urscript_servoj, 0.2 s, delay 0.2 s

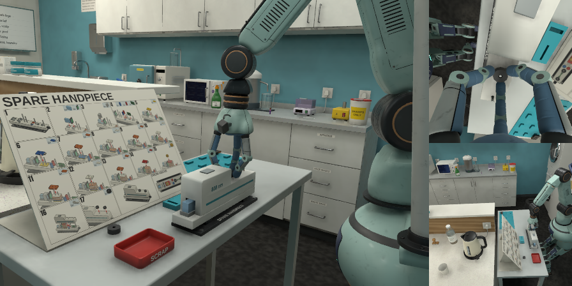R joints -19 6 130 -1 36 35, 317 123 90, 0 4 -100, 96 -27 -1, 24, tips 0 -20 147, 17 10 146, -17 10 146. Torso joints 278. Base. Camera -75 800 327, 53 -82 -22, -83 -55 4
servoj([-0.3340, 0.1031, 2.2732, -0.0135, 0.6209, 0.6100])
rq_move(213)
set_thumb([0.000, -0.020, 0.147])
set_index([0.017, 0.010, 0.146])
set_middle([-0.017, 0.010, 0.146])
set_torso([0.278])
set_base([0.000, 0.000, 0.0000])

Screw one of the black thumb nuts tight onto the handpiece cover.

servoj([-0.3363, 0.1059, 2.2717, -0.0199, 0.6229, 0.9236])
rq_move(248)
set_thumb([0.000, -0.004, 0.139])
set_index([-0.001, 0.000, 0.136])
set_middle([0.000, 0.000, 0.136])
